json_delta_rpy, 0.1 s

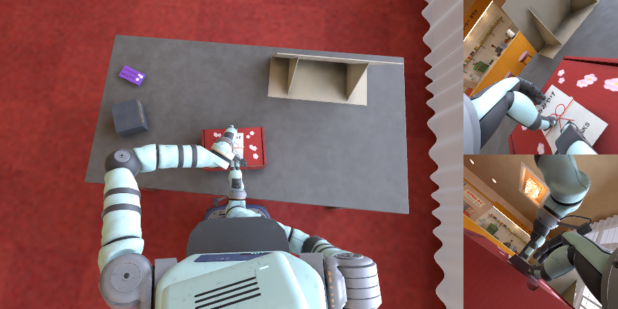R 375 2 884, 87 0 -50, 49 -11 86, 15, tips 14 23 105, 18 50 106, 4 50 104. L 455 5 869, 4 -2 -100, -97 25 -4, 37, tips 13 -13 105, 18 -62 105, 3 -62 105. Base. Camera 179 1 1886, 21 1 -98, -4 -100 -2

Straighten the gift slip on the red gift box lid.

{"right": {"position": {"x": -6.7, "y": -0.5, "z": 1.0}, "grip": 0.24, "index": {"index_x": -0.1, "index_y": -1.4, "index_z": -1.0}}, "left": {"position": {"x": -0.6, "y": -0.3, "z": 0.5}, "grip": 0.43}}
